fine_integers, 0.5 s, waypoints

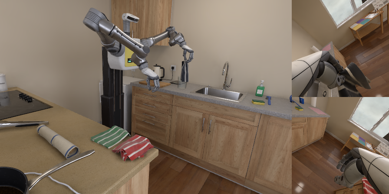R 522 -314 1124, -5 10 -99, 100 0 -5, 22, tips 15 32 135, 25 69 135, 6 70 135, -11 70 131. L 554 266 1284, 0 0 -100, -100 0 0, 0, tips 17 -41 133, 25 -57 135, 6 -58 135, -11 -52 132. Base. Camera 1071 -1314 1400, -49 82 -28, 85 52 4
52223,-31442,112389,-21488,-21363,-511,2169,1541,3167,13452,2498,6947,13540,638,6967,13546,-1148,6957,13144,55430,26640,128369,22174,-22212,4,0,1716,-4148,13292,2476,-5715,13483,614,-5753,13515,-1121,-5231,13177,0,0,0

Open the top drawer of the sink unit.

52191,-31439,112409,-21486,-21363,-514,2165,1530,3099,13434,2501,7026,13565,669,6959,13543,-1146,6961,13141,55390,26640,128393,22175,-22212,17,0,1815,-5263,12927,2315,-5008,13192,626,-5357,13312,-1121,-5255,13169,-1481,-2227,2120
